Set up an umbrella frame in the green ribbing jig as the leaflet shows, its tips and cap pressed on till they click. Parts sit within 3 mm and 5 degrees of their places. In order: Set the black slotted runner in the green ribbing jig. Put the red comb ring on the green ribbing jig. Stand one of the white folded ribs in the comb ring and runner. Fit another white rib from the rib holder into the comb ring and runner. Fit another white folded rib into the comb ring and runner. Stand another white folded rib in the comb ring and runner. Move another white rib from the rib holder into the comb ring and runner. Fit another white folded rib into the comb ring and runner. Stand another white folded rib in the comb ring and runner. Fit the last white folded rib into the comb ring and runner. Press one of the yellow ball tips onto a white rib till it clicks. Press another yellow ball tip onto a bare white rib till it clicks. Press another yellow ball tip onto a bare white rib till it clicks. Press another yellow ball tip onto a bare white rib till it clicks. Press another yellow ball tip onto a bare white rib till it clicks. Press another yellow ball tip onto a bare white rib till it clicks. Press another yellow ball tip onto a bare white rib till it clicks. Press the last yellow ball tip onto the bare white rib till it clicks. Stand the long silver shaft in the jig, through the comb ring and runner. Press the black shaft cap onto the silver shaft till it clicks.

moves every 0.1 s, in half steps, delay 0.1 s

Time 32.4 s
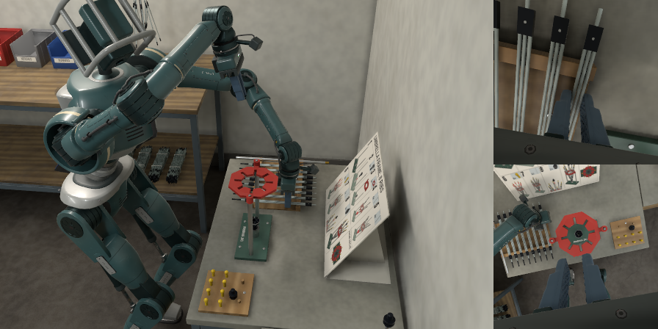C535 R492661555525597496487500401017e436635502 L529783590500600500488500401013e491696646

hold
hold
L500472500
L501440498497502498500
L502410494487510491500
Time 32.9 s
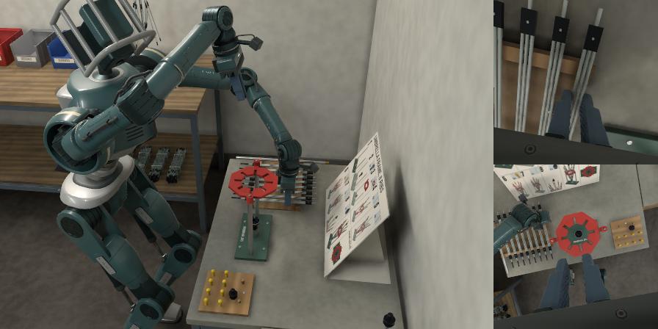C535 R492661555525597496487500401017e436635502 L528782590500600500487500401012e491695646

L501396488476520482500
L505394484467530474500
L504400478464534471500
L502408477461534472500e477474577
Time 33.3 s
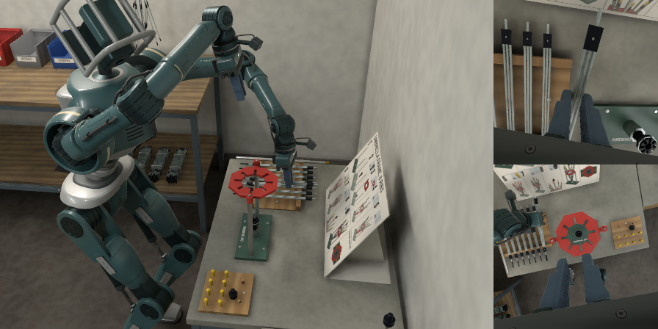C535 R492661555525597496487500401017e436635502 L529759588514597481470486406012e490685660

L502408477459536471500e472482573
L501408478459536471500e468490571
L500406480459536471500e469500564
L498406479459534471500e470502552
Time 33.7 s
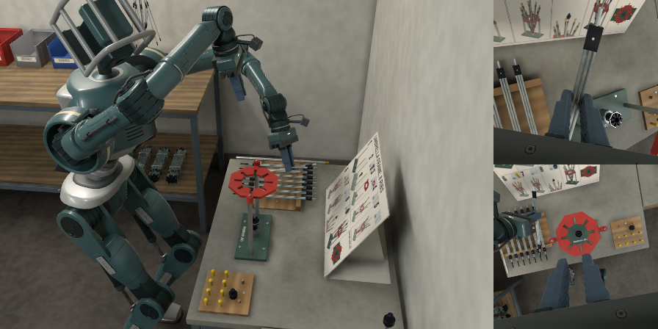C535 R492661555525597496487500401017e436635502 L529742584523585454446472421012e484681675

L498406479461534469500e474510546
L496406478461534469500e476518537
L497404480461536469500
L493404483459536471500
